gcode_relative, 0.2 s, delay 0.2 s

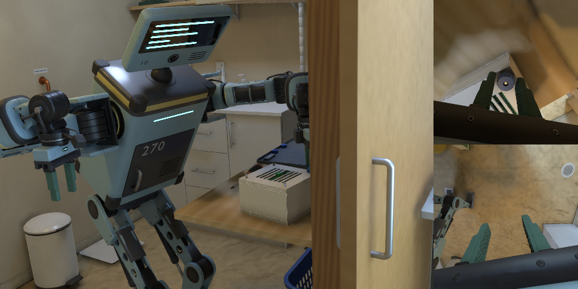R 290 -473 172, 0 0 -100, 39 -92 0, 50. L 616 113 122, 0 1 -100, 74 -68 -1, 32. Base. Camera 1301 -970 542, -67 69 -26, 73 68 -7

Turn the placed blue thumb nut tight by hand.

T2 G91 G1 X-0.2 Y-0.1 Z0.3 A0.1 B-0.4 C24.9 S31.7
